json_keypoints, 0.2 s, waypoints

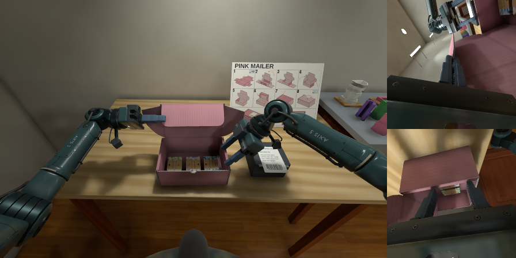R 494 -111 102, -2 58 -81, -100 -4 0, 60. L 554 102 203, 0 -100 0, 61 0 -79, 2. Base. Head 0 40. Camera 113 0 533, 76 0 -64, 0 -100 0
{"right": {"points": [496.6, -181.3, 199.4, 533.7, -109.7, 102.0, 454.2, -113.1, 101.7]}, "left": {"points": [554.4, 222.3, 202.9, 561.0, 102.2, 194.4, 547.5, 102.3, 211.9]}, "base": [0.0, 0.0, 0.000], "head": [0.001, 0.701]}

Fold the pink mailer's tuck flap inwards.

{"right": {"points": [496.4, -180.0, 195.2, 533.2, -110.3, 96.3, 453.5, -113.4, 96.6]}, "left": {"points": [570.2, 223.4, 189.9, 579.1, 103.4, 186.6, 561.6, 103.5, 196.3]}, "base": [0.0, 0.2, -0.001], "head": [0.015, 0.700]}
